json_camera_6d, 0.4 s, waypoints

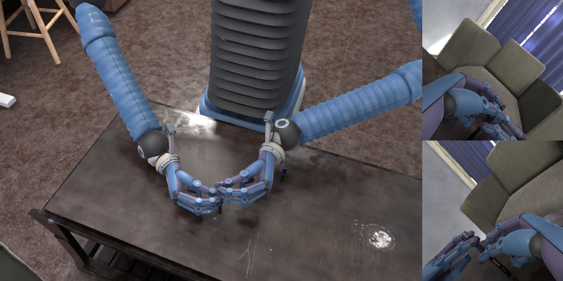R 18 133 838, 95 26 -16, -30 74 -60, 7, tips 15 31 144, 24 53 142, 7 53 142, -9 36 58. L 26 108 809, -94 29 -17, -33 -72 61, 6, tips 15 -32 144, 24 -53 142, 7 -53 142, -9 -36 58. Camera 807, 0 -64 -77
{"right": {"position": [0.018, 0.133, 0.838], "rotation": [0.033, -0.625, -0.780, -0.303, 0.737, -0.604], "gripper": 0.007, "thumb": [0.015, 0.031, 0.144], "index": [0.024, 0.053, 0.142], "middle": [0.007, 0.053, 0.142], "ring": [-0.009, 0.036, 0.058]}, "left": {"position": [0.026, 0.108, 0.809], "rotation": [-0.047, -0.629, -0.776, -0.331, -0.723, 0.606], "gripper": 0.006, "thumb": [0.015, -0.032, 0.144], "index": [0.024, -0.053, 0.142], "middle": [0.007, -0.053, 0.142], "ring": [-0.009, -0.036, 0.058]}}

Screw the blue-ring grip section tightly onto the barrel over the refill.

{"right": {"position": [0.018, 0.133, 0.838], "rotation": [0.040, -0.619, -0.785, -0.242, 0.756, -0.608], "gripper": 0.000, "thumb": [0.016, 0.042, 0.143], "index": [0.022, 0.047, 0.140], "middle": [0.006, 0.046, 0.139], "ring": [-0.009, 0.036, 0.058]}, "left": {"position": [0.028, 0.108, 0.809], "rotation": [-0.050, -0.650, -0.758, 0.056, -0.760, 0.647], "gripper": 0.000, "thumb": [0.016, -0.041, 0.143], "index": [0.023, -0.048, 0.141], "middle": [0.006, -0.047, 0.138], "ring": [-0.009, -0.036, 0.058]}}
